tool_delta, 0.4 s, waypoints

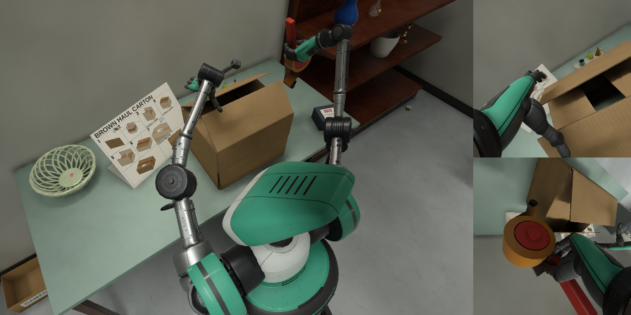R 223 626 1023, -50 20 84, -46 76 -46, 11, tips 15 33 124, 21 57 125, 3 62 127, -13 52 121, -27 54 109. L -99 705 799, 11 99 8, 57 0 -82, 96, tips 15 36 106, 22 -129 107, 4 -130 109, -12 -131 104, -31 -125 83. Base. Camera 1104, 0 80 60, 100 -1 0

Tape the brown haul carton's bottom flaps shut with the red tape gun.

R495500499499501500489t495532485i499487495m502474485r501495498l500500500 L497500498501501500500t500500500m500500500r500500500l500499500 B500500500
